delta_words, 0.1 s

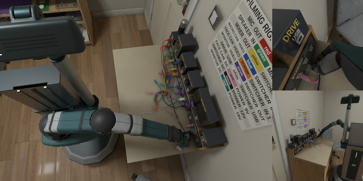R 354 962 114, 55 62 56, 22 54 -81, 0, tips 17 36 124, 16 57 125, 7 45 62. Base. Camera 996, 3 92 38, 100 -4 0

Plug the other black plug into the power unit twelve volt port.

R right 5 close 1t500509497i501491497m500500500
